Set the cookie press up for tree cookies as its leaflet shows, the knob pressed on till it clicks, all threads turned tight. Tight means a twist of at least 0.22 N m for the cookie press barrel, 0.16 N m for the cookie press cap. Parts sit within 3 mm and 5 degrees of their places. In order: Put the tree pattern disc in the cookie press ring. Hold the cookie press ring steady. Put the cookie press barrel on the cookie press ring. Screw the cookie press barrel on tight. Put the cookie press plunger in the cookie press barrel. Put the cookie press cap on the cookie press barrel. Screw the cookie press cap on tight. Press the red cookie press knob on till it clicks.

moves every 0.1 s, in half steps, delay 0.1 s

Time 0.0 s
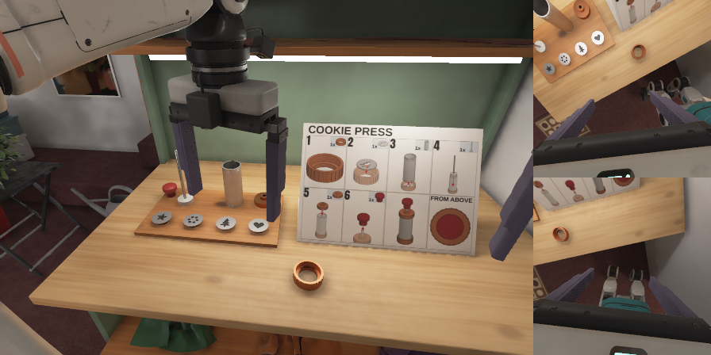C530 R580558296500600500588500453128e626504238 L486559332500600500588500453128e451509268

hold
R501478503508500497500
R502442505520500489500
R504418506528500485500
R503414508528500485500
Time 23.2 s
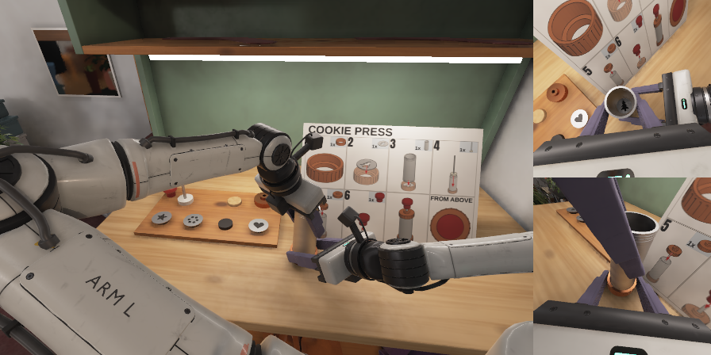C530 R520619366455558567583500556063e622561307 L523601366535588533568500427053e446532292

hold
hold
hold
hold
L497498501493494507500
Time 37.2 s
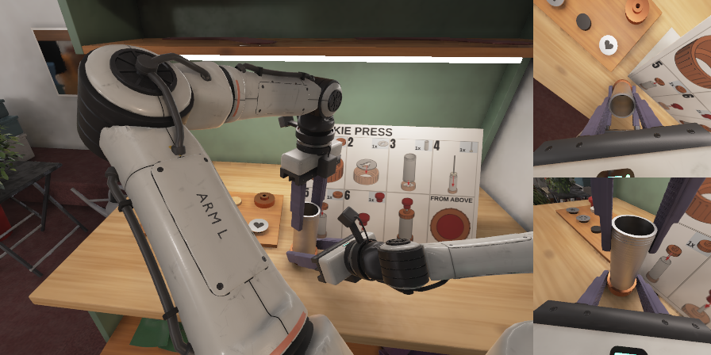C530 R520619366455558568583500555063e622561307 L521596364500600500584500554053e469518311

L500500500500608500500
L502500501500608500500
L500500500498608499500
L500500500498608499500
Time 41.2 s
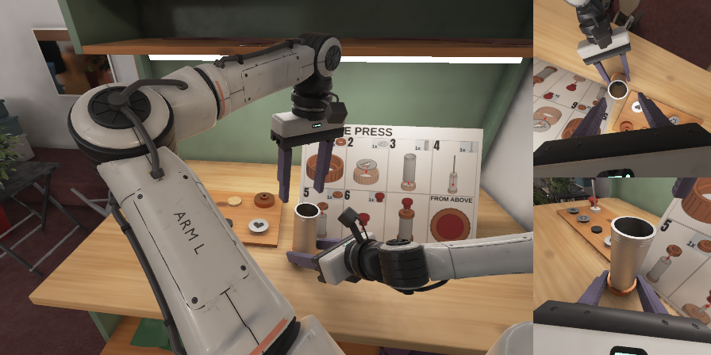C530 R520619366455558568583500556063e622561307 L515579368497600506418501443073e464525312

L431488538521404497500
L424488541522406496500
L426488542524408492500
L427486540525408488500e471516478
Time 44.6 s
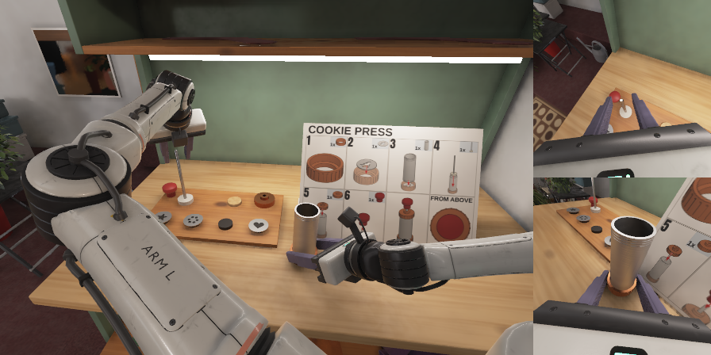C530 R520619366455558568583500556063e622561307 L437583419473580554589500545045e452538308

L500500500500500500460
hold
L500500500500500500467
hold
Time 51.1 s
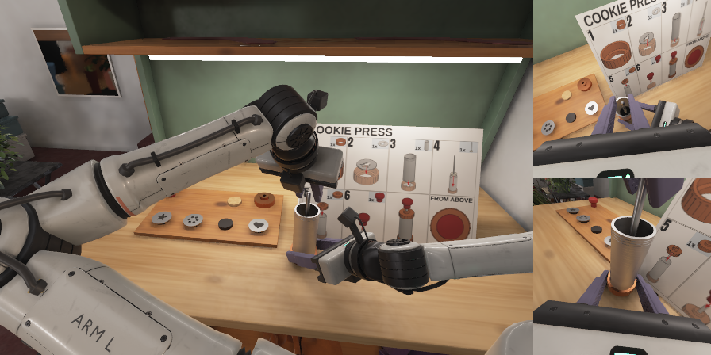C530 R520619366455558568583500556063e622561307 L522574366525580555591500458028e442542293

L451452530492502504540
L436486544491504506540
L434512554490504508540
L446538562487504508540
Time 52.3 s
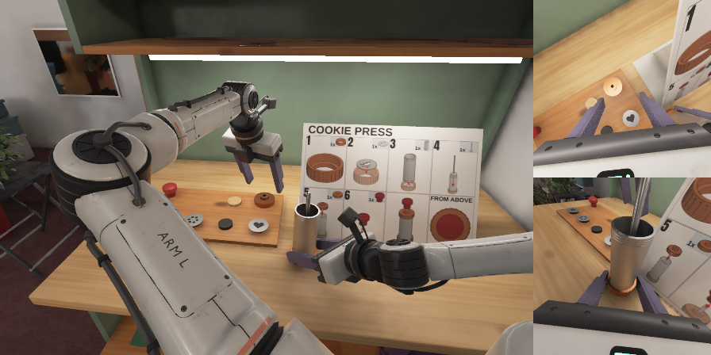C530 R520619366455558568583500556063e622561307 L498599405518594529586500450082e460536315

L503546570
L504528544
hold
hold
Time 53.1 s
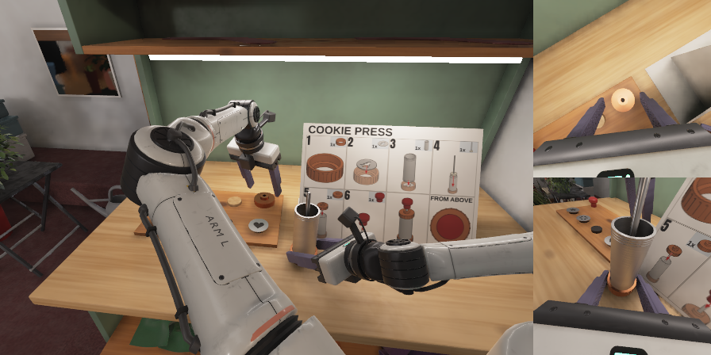C530 R520619366455558568583500556063e622561307 L499613416517594530586500450082e469539324

L504540505500500500500
L502520501
L502506501
hold
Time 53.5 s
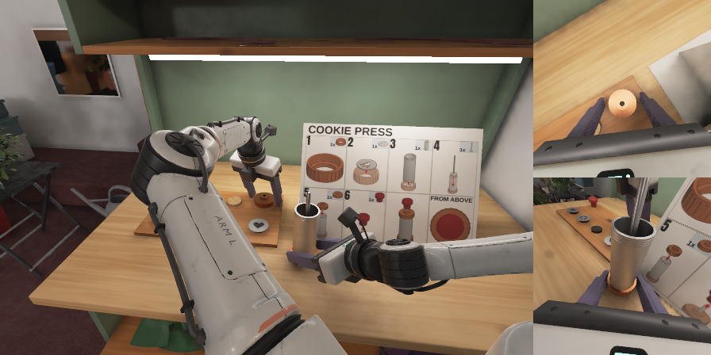C530 R520619366455558568583500556063e622561307 L499618417517594530586500450082e470541325

L500500500500500500473
hold
hold
hold
hold
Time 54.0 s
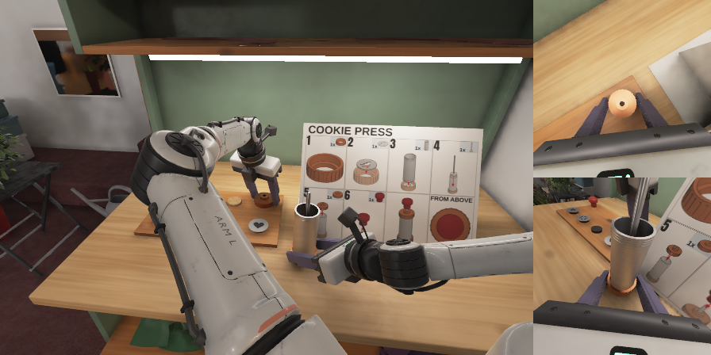C530 R520619366455558568583500556063e622561307 L499618417517594530586500450061e470541325

hold
L500496500
L500480500
L500462500500500500490
L500454500
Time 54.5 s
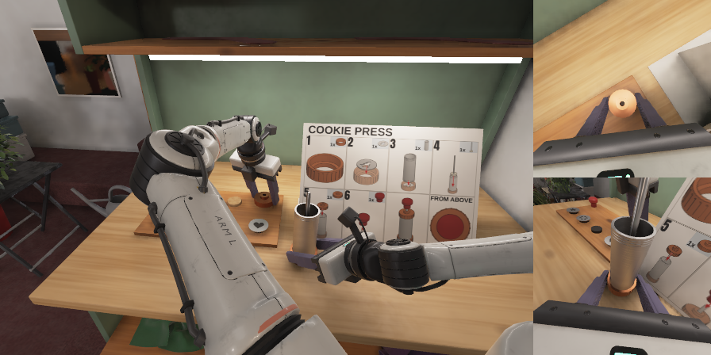C530 R520619366455558568583500556063e622561307 L499615417517594530586500450061e469540324

L500458500
L500474500
L500492500
hold
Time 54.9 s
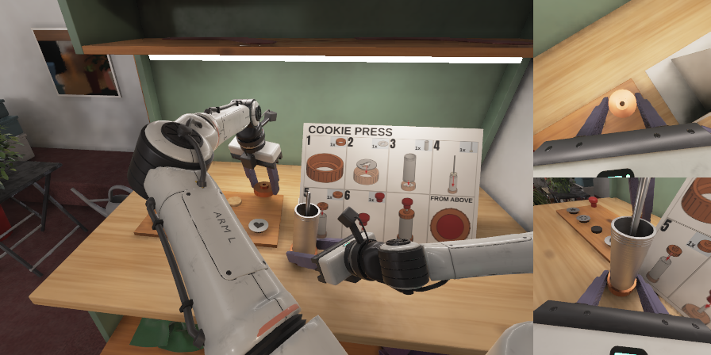C530 R520619366455558568583500556063e622561307 L499608417517594530586500450061e470538324

hold
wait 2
L493492457
L489482416
L497468408
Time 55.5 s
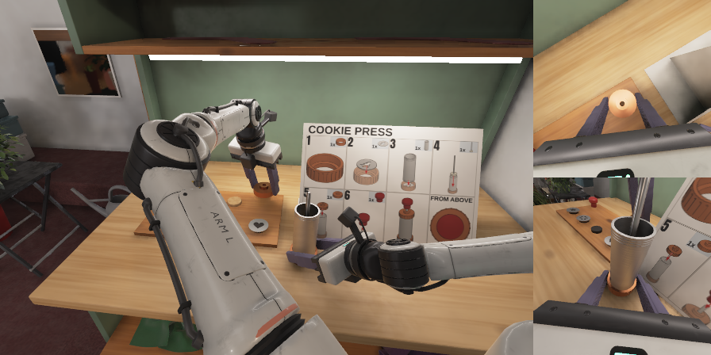C530 R520619366455558568583500556063e622561307 L498607410517594530586501450061e462535316

L509458419
L522442435
L533426448
L539416456
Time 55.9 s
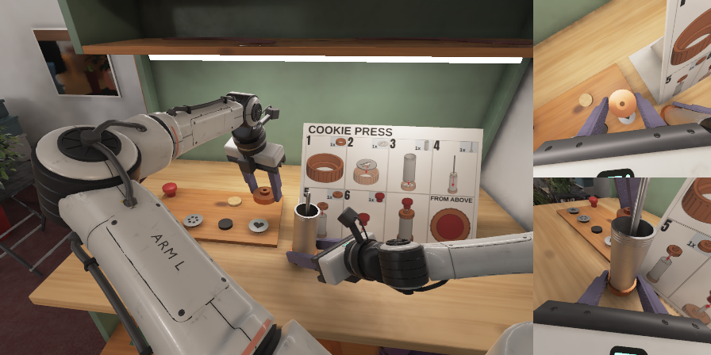C530 R520619366455558568583500556063e622561307 L501596394517594531586501450061e455531307

L542414459
L542414459
L542418456
L542432449
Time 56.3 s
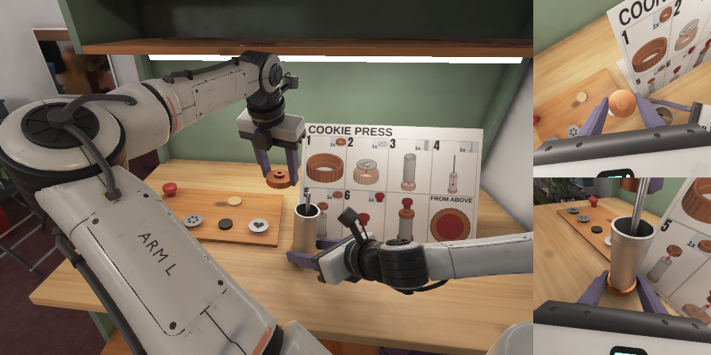C530 R520619366455558568583500556063e622561307 L511577385517594530586500450061e457523303

L542448441
L540474430
L536498425
L523518448
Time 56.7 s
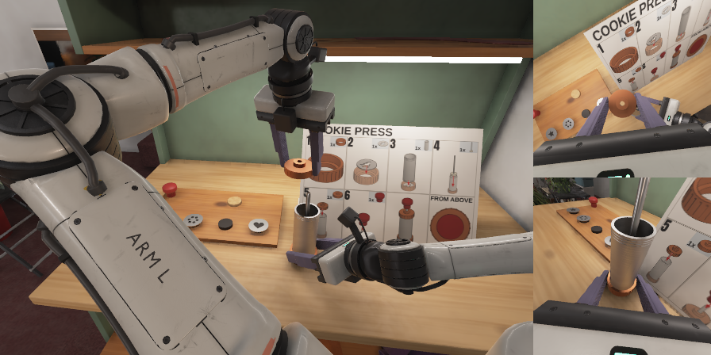C530 R520619366455558568583500556063e622561307 L520568371517594530586501450061e456520298

L510530475
L503524492
L501508498
hold
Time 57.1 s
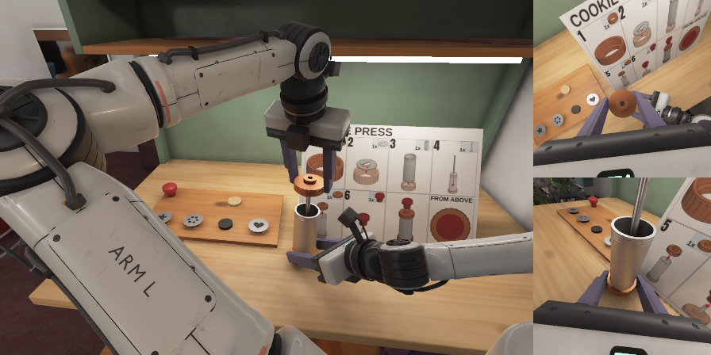C530 R520619366455558568583500556063e622561307 L522573365517594530586500450061e455521297

hold
L500512500
L500522500
L500524500
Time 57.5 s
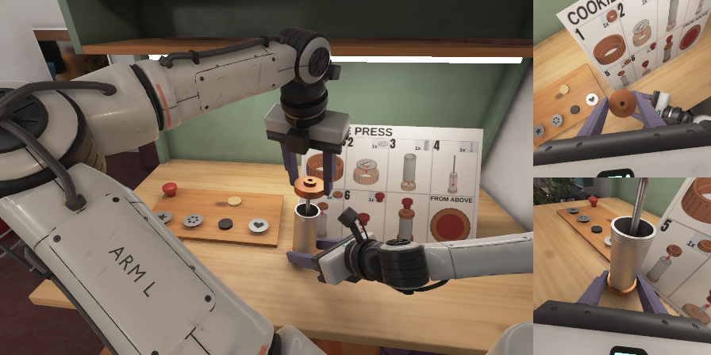C530 R520619366455558568583500556063e622561307 L522575365517594530586500450061e454522297

L500522500
L500524500
L500524500
L500528500
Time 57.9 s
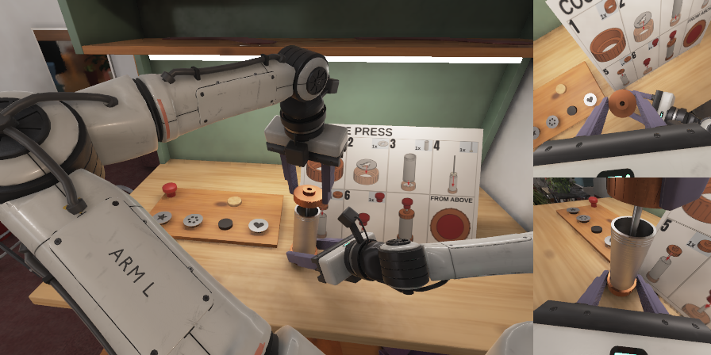C530 R520619366455558568583500556063e622561307 L522580365517594530586500450061e453524298

L500532500
L500524500
L500514500
L501508503
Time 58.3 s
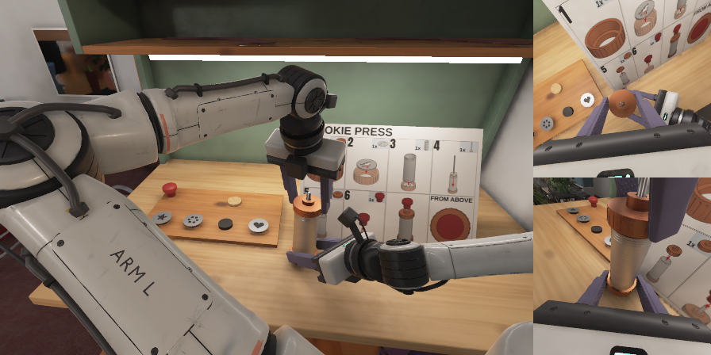C530 R520619366455558568583500556063e622561307 L522586366517594530586500450061e452526298

L501506503
L499502502500508500500
L498500499500518500500
L499498497500522500500
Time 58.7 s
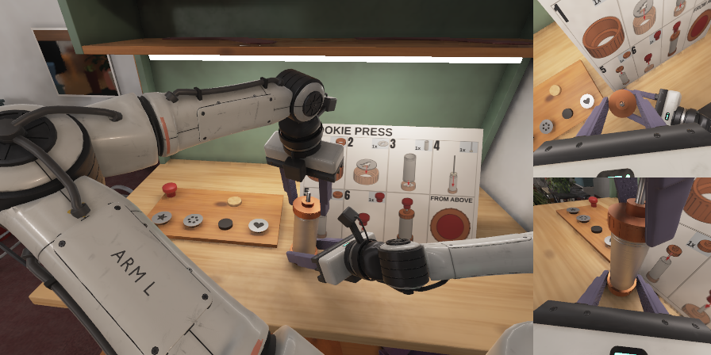C530 R520619366455558568583500556063e622561307 L522587366519594528583500444061e452527298

L501500496500522500500
L502500494500522500500
L503500495500520500500
L504500498500520500500
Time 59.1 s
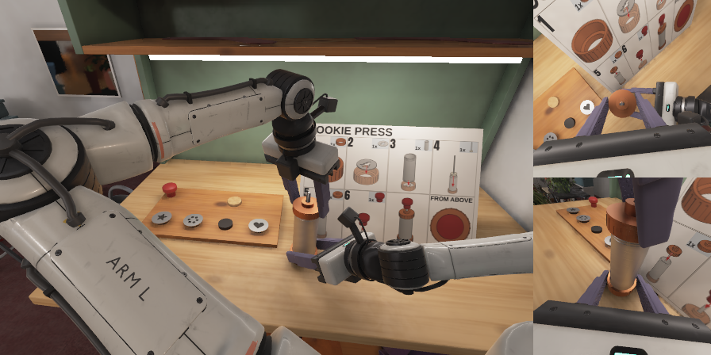C530 R520619366455558568583500556063e622561307 L523587365523594525572500431061e450529299

L504500501500522500500
L503500502500522500500
L501500503500522500500
L500500500500520500500
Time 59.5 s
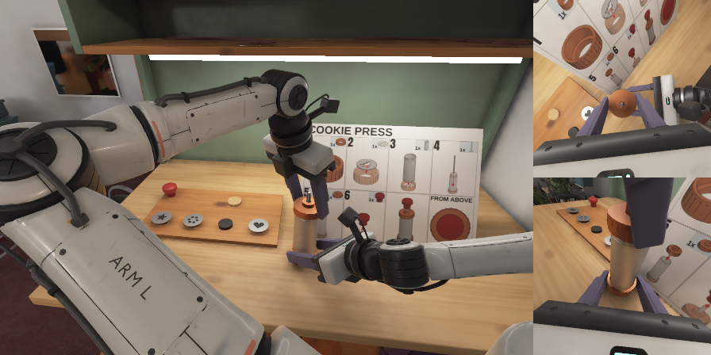C530 R520619366455558567583500556063e622561307 L523587365527594520559500420061e450530300

L499502497500518500500
L499504497500512500500
L498506499
hold
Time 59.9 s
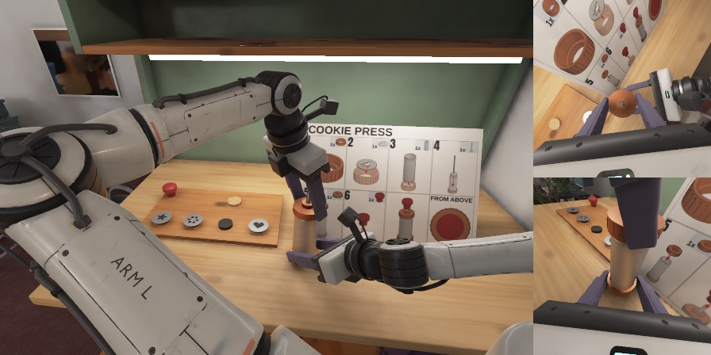C530 R520619366455558567583500556063e622561307 L523588365529594518552500414061e450532300

hold
L500500500500500500516
hold
hold
hold
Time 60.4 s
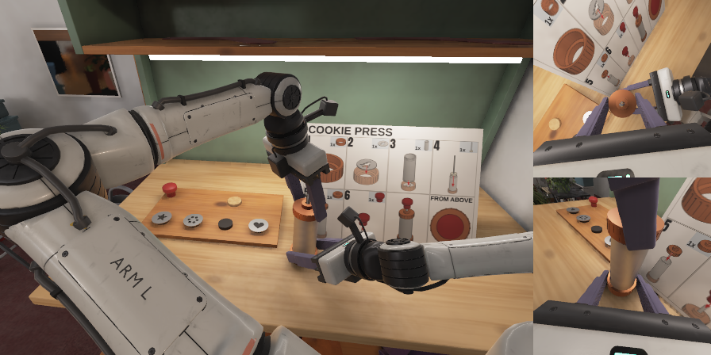C530 R520619366455558567583500556063e622561307 L523588365529594518552500414076e450532300

hold
hold
L500502500499498502500
L496504499490484515500
L494508498477468530500e565440536
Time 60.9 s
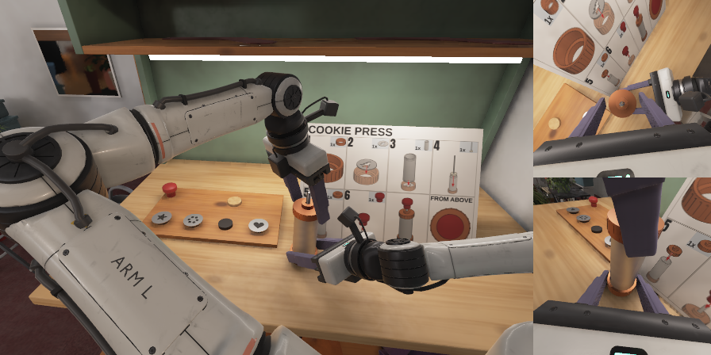C530 R520619366455558567583500556063e622561307 L522588365524596516556500417077e453528302

L495508497471462536500
L493506496473464533479
L495504497485478519500
hold
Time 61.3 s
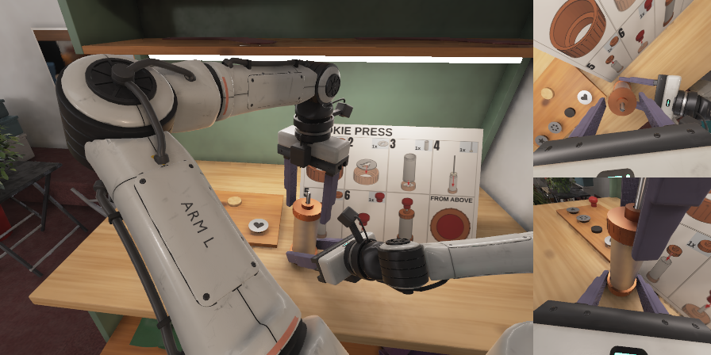C530 R520619366455558567583500556063e622561307 L521589364500600501575500433077e469518310

L498500499500500500500
hold
hold
L500500500500508500492
L500500500500548500500
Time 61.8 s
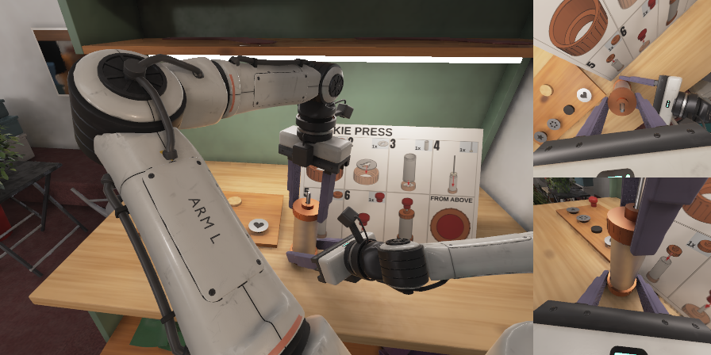C530 R520619366455558568583500556063e622561307 L521590364500600501574500433061e468518310

L500500500500590500500
L500500500500610500500
L500500500500612500500
L500500500500612500500
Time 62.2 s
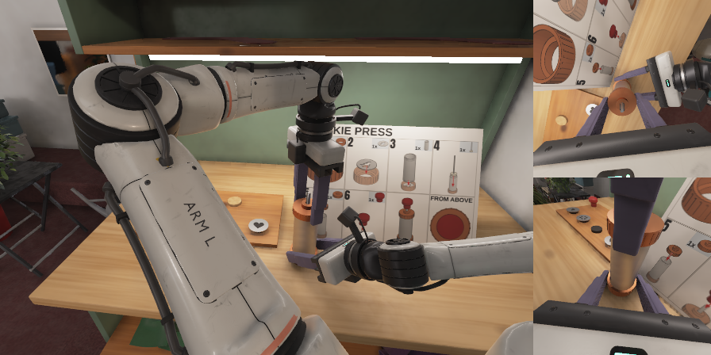C530 R520619366455558567583500556063e622561307 L521590364500600500515500401061e467522312

L499500502500612500500
L499500502500612500500
L499500502500612500500
L500500500500614500500
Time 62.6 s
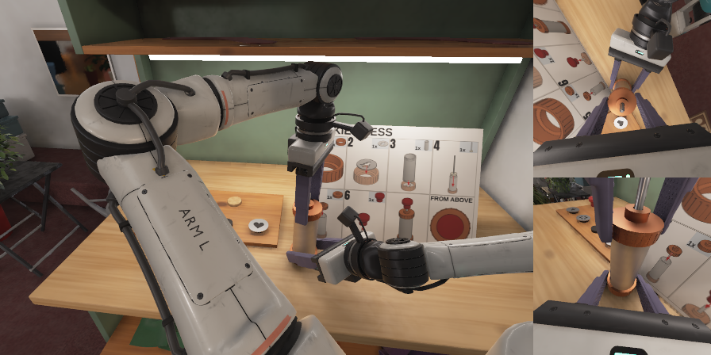C530 R520619366455559567583500556063e622560307 L521590364501600500435500424061e465526314

L500500500500614500500
L500500500500612500500e494520508
L499500502500612500500
L499500502500612500500
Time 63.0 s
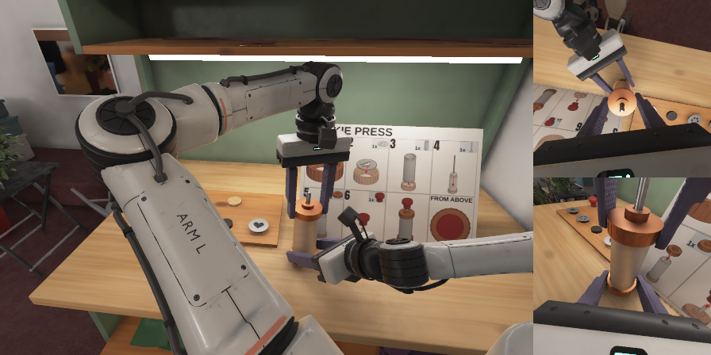C530 R520619366455558567583501556063e622561307 L521590364500600500400500501061e464530315

L500500500500604500516
L500500500500564500500
L500500500500522500500
hold
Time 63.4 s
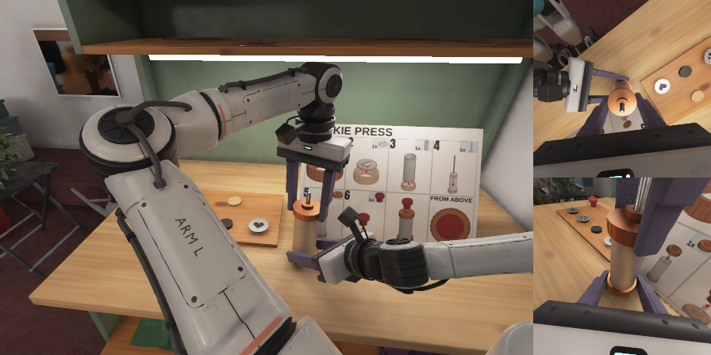C530 R520619366455558567583500556063e622561307 L521590364500600499419500558061e464531316

hold
hold
L500500500500492500500
L500500500500452500500
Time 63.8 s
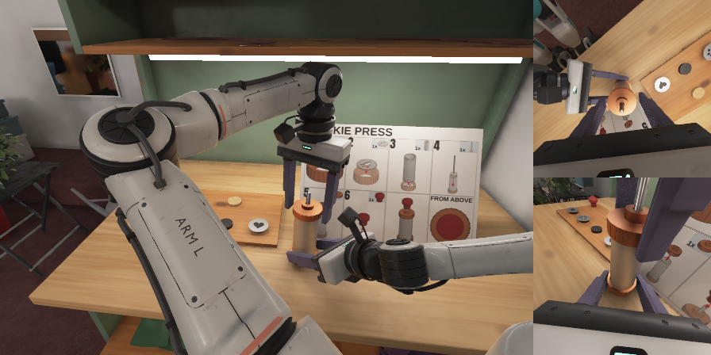C530 R520619366455558568583500556063e622561307 L521590364500600499419500558077e464531316

L500500500502408501500e502492497
L500500500502390501500
L500500500500386500500
L501500498500386500500
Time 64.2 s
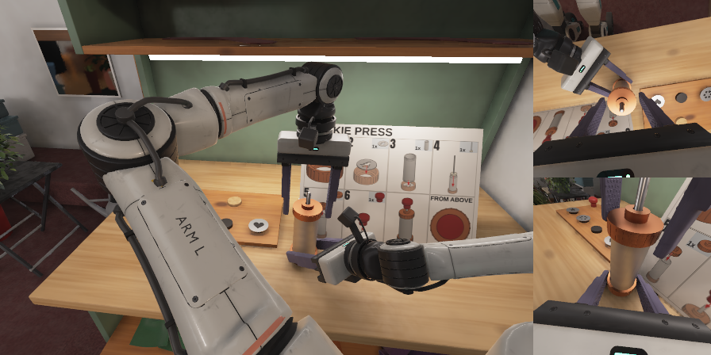C530 R520619366455558568583500556063e622561307 L521590364500600500400500493077e465528315

L500500500500386500500
L500500500500386500500e502488494
L500500500500386500500
L500500500500388500500
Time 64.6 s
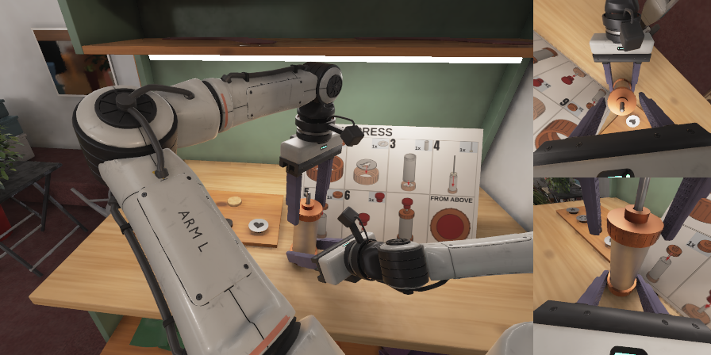C530 R520619366455558568583500556063e622561307 L521590364500600500442500419077e465525313

L500500500500388500500
L500500500500386500500
L502500501500386500500
L500500500500386500500e509484494
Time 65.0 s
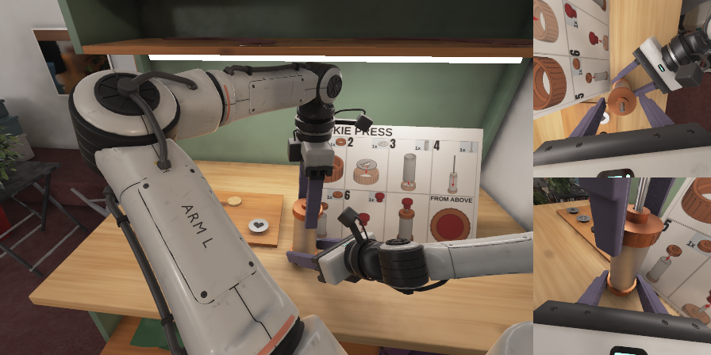C530 R520619366455558568583500556063e622561307 L521590364500600500525500403077e467520311

L500500500500388500500
L500500500500388500500
L500498500500386500500
L500498500500386500500e505492496
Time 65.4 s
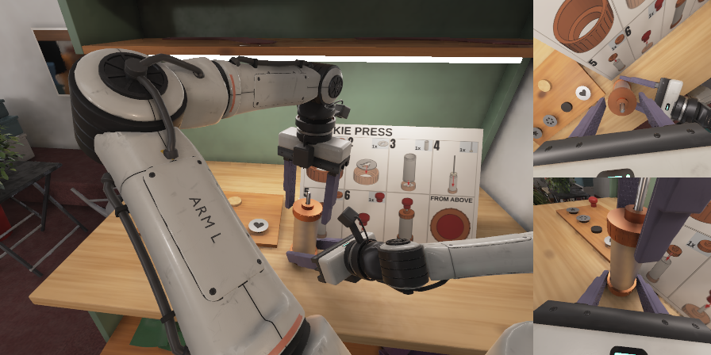C530 R520619366455558568583500556063e622561307 L521590364500600500590500457077e470515309

L500500500500386500500e498506503
L498502499500386500500e499502502
L500500500500388500500e499502502
L500500500500388500500e500500500
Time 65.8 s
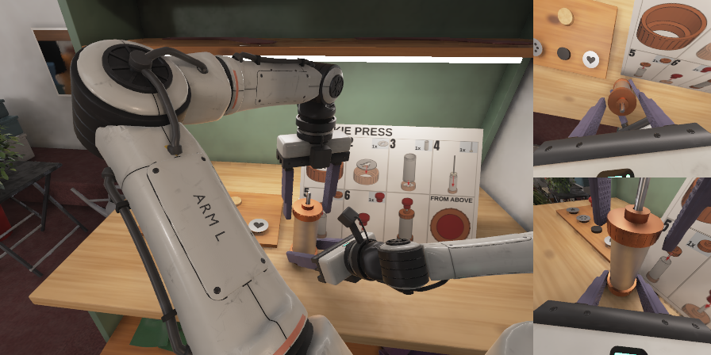C530 R520619366455558568583500556063e622561307 L521590364500600500591500542077e470516309

L500500500500386500500e499504502
L500500500500386500500e497504501
L500500500500386500500e498500499
L500500500500386500500
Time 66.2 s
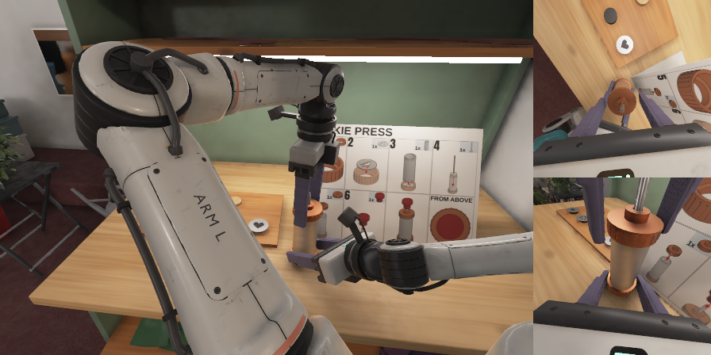C530 R520619366455558568583500556063e622561307 L521590364499600500526500597077e470516310

L500500500500394500500
L500500500500436500500
L500500500501478498500
hold
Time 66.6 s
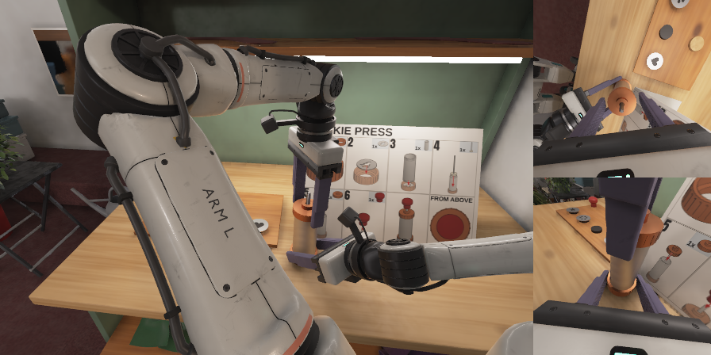C530 R520619366455558568583500556063e622561307 L521590364500600499465500594077e472513308

hold
L500500500499502502479
hold
hold
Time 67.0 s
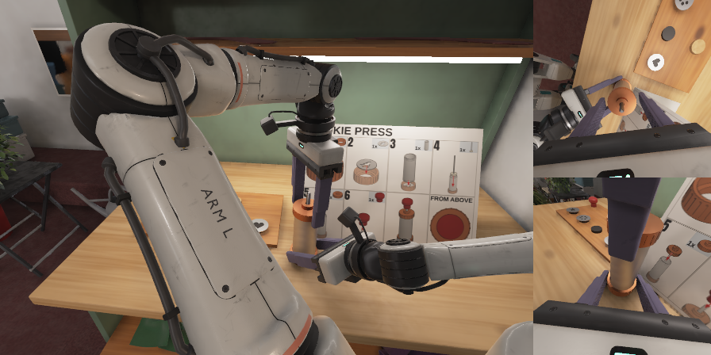C530 R520619366455558568583500556063e622561307 L521590364500600499464501593077e472513308

hold
hold
hold
L500500500503508499493
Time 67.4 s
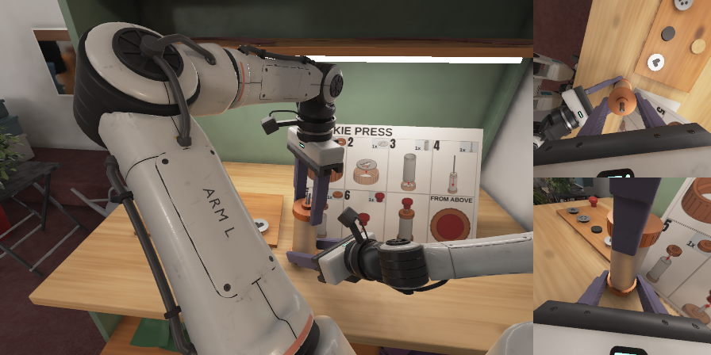C530 R520619366455558568583500556063e622561307 L521590364500600499465501594061e472513308

L500500500501548498504
L500500500500590500500
L500500500500606500500
L500500500500608500500
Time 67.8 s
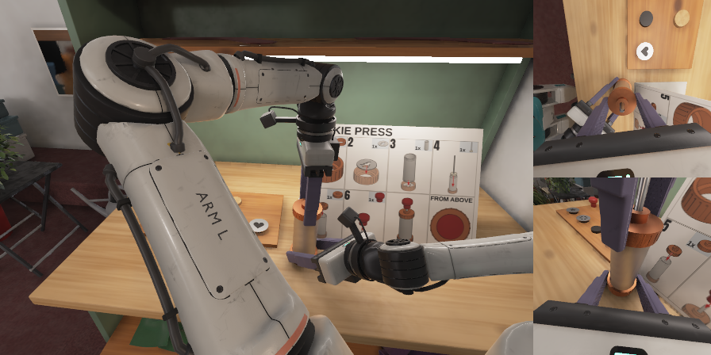C530 R520619366455558568583500556063e622561307 L521590364500600500521500598061e470517310

L500500500500610500500e484528513
L500500500501610498500
L500500500500610500500
L502500501500610500500
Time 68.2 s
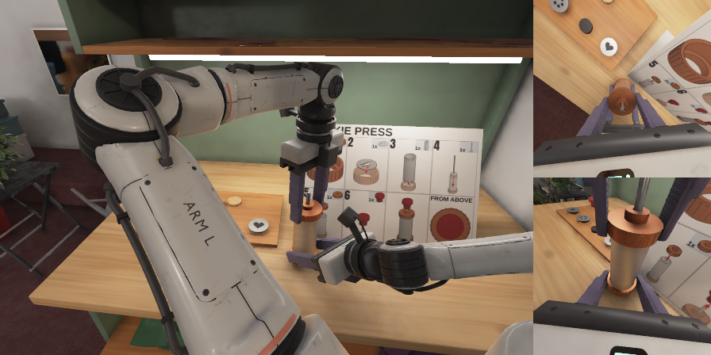C530 R520619366455558568583500555063e622561307 L521590364499600500587500549061e467522312

L500500500498610499500
L500500500498610499500
L500500500500610500500e492522509
L500500500500610500500
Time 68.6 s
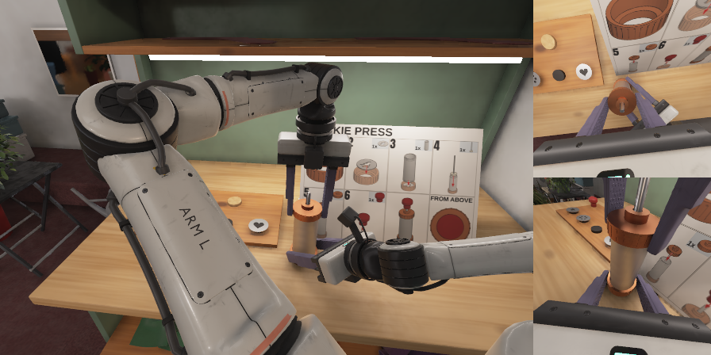C530 R520619366455558568583500556063e622561307 L521590364500600500594500467061e465526314

L500500500500610500500
L500500500498610499500
L500500500498610499500
L500500500500610500500e497518508
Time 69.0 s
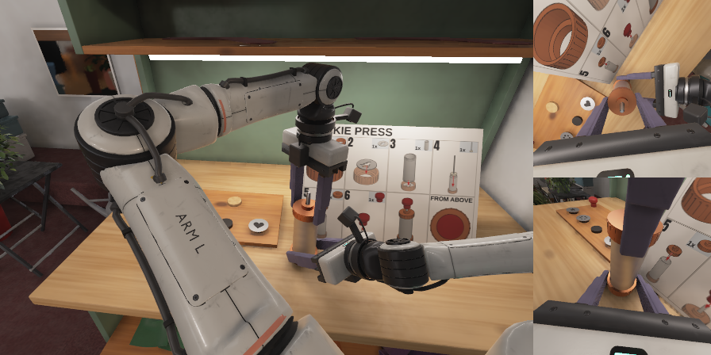C530 R520619366455558567583500556063e622560307 L521590364500600500538500407061e464529315

L501500498500610500500
L500500500500610500500e502500501
L500500500500610500500
L500500500500610500500
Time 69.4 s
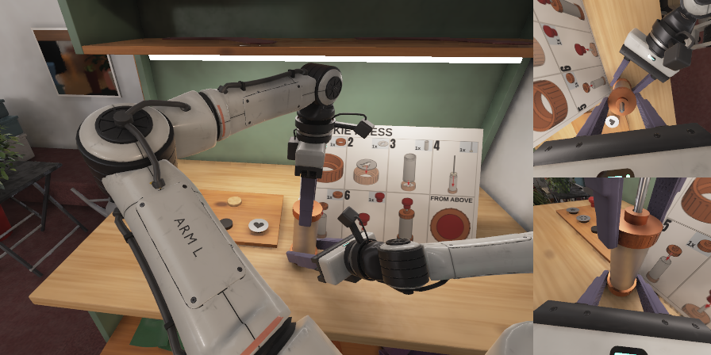C530 R520619366455558568583500556063e622561307 L521590364500600500455501411061e464531315

L500500500499612502500e503498502
L500500500499610502500
L500500500500610500500
L500500500500610500500e503496499
